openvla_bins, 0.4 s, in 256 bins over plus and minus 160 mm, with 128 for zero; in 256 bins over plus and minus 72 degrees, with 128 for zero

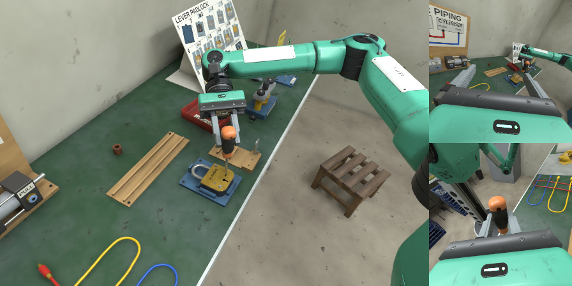R 31 -5 683, 14 92 -36, -99 11 -10, 32. L -108 205 294, -22 -64 73, 97 -22 11, 110. Base. Camera 675, 7 -71 -70

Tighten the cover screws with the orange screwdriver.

128 130 130 126 129 127 0 128 128 128 128 128 128 255 128 128 128
